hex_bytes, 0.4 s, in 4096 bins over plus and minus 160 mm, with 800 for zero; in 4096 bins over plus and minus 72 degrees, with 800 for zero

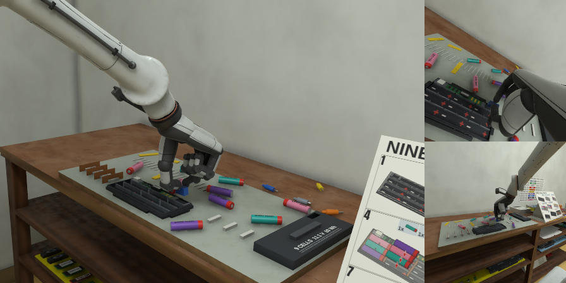R -47 380 930, -6 100 5, 74 1 67, 0, tips 24 51 155, 26 79 157, 9 64 89, -15 61 79, -31 59 72. Base. Camera 437, 1 28 96, 100 -5 0

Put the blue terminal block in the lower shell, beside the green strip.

80A8148B98C086D80DFFF800800800800800800800800800800800800800800800800800800
